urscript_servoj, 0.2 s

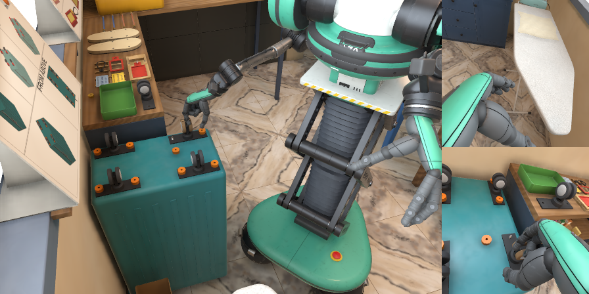R joints -43 7 22 136 -10 -65 76, 251 -415 805, 25 7 -96, 28 -96 1, 20, tips 15 23 124, 15 71 125, 6 44 74, -10 40 66, -22 39 59. L joints 70 65 -57 135 -136 97 -34, 483 211 1109, 59 -40 -70, -36 -91 21, 96, tips 15 12 123, 21 -106 124, 4 -106 125, -13 -107 122, -28 -104 102. Torso joints 299. Base. Camera 944 232 1568, -58 -45 -68, -60 80 -2
servoj([-0.7560, 0.1208, 0.3799, 2.3821, -0.1718, -1.1357, 1.3234]) # right
rq_move(203) # right
set_thumb([0.015, 0.023, 0.124]) # right
set_index([0.015, 0.071, 0.125]) # right
set_middle([0.006, 0.044, 0.074]) # right
set_ring([-0.010, 0.040, 0.066]) # right
set_little([-0.022, 0.039, 0.059]) # right
servoj([1.2237, 1.1425, -1.0011, 2.3598, -2.3770, 1.6853, -0.5998]) # left
rq_move(0) # left
set_thumb([0.015, 0.012, 0.123]) # left
set_index([0.021, -0.106, 0.124]) # left
set_middle([0.004, -0.106, 0.125]) # left
set_ring([-0.013, -0.107, 0.122]) # left
set_little([-0.028, -0.104, 0.102]) # left
set_torso([0.299])
set_base([0.000, 0.000, 0.0000])

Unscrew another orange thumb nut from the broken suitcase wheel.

servoj([-0.7035, 0.1293, 0.2479, 2.3835, -0.3937, -1.4237, 1.6889]) # right
rq_move(204) # right
set_thumb([0.015, 0.022, 0.124]) # right
set_index([0.016, 0.070, 0.125]) # right
set_middle([0.006, 0.044, 0.075]) # right
set_ring([-0.010, 0.040, 0.065]) # right
servoj([1.2211, 1.1417, -1.0036, 2.3585, -2.3807, 1.6828, -0.5991]) # left
set_torso([0.300])
set_base([0.000, 0.000, -0.0002])
